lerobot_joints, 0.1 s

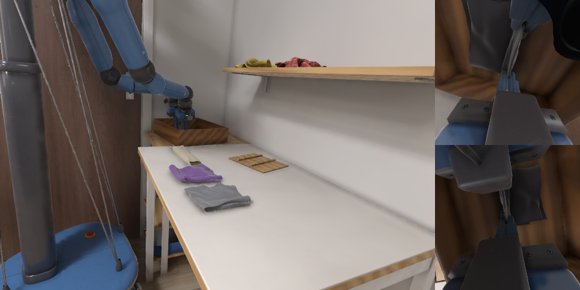R joints -29 28 53 15 -58 -66, 574 118 54, 23 39 -89, 97 -5 23, 4. L joints -2 15 74 -7 -76 -89, 582 224 51, 23 11 -97, -97 5 -23, 4. Torso joints 734. Base. Camera -69 -1107 336, 56 79 -25, 82 -56 8
{"right_j1.pos": -29.2, "right_j2.pos": 27.5, "right_j3.pos": 52.8, "right_j4.pos": 15.4, "right_j5.pos": -57.7, "right_j6.pos": -66.4, "right_grip.pos": 4, "left_j1.pos": -2.3, "left_j2.pos": 15.4, "left_j3.pos": 73.8, "left_j4.pos": -7.3, "left_j5.pos": -75.9, "left_j6.pos": -88.9, "left_grip.pos": 4, "t1.pos": 734.3, "forward.pos": 0.0, "left.pos": 0.0, "turn_left.pos": 0.0}

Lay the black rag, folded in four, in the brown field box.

{"right_j1.pos": -29.8, "right_j2.pos": 26.7, "right_j3.pos": 53.3, "right_j4.pos": 15.2, "right_j5.pos": -57.6, "right_j6.pos": -65.8, "right_grip.pos": 1, "left_j1.pos": -2.1, "left_j2.pos": 14.7, "left_j3.pos": 73.9, "left_j4.pos": -7.2, "left_j5.pos": -75.8, "left_j6.pos": -89.0, "left_grip.pos": 0, "t1.pos": 734.3, "forward.pos": 0.0, "left.pos": -0.1, "turn_left.pos": 0.0}
